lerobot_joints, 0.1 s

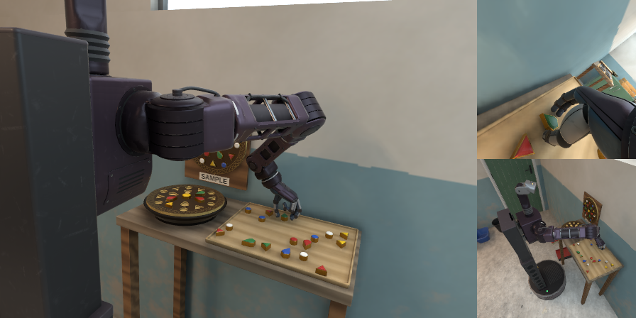R joints 98 36 -135 88 69 -76 140, 527 -290 22, 0 0 -100, 20 -98 0, 32, tips 13 17 104, 20 61 105, 5 61 106, -9 33 55, -18 33 50. Torso joints 677. Base. Camera -351 -411 422, 92 31 -25, 33 -94 7
{"j1.pos": 97.8, "j2.pos": 35.6, "j3.pos": -134.8, "j4.pos": 88.5, "j5.pos": 68.8, "j6.pos": -76.0, "j7.pos": 140.0, "grip.pos": 39, "thumb_x.pos": 12.7, "thumb_y.pos": 17.0, "thumb_z.pos": 104.5, "index_x.pos": 20.1, "index_y.pos": 61.4, "index_z.pos": 105.3, "middle_x.pos": 5.4, "middle_y.pos": 61.5, "middle_z.pos": 105.5, "ring_x.pos": -8.6, "ring_y.pos": 33.5, "ring_z.pos": 55.3, "little_x.pos": -17.6, "little_y.pos": 32.9, "little_z.pos": 49.8, "t1.pos": 676.5, "forward.pos": 0.0, "left.pos": 0.0, "turn_left.pos": 0.0}

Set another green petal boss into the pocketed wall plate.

{"j1.pos": 97.8, "j2.pos": 35.6, "j3.pos": -134.8, "j4.pos": 88.5, "j5.pos": 68.8, "j6.pos": -76.0, "j7.pos": 140.0, "grip.pos": 26, "thumb_x.pos": 12.7, "thumb_y.pos": 21.9, "thumb_z.pos": 104.5, "index_x.pos": 20.1, "index_y.pos": 56.5, "index_z.pos": 105.4, "middle_x.pos": 5.4, "middle_y.pos": 55.6, "middle_z.pos": 105.5, "ring_x.pos": -8.7, "ring_y.pos": 33.4, "ring_z.pos": 55.1, "little_x.pos": -17.6, "little_y.pos": 33.0, "little_z.pos": 49.7, "t1.pos": 676.5, "forward.pos": -0.1, "left.pos": -0.1, "turn_left.pos": 0.0}
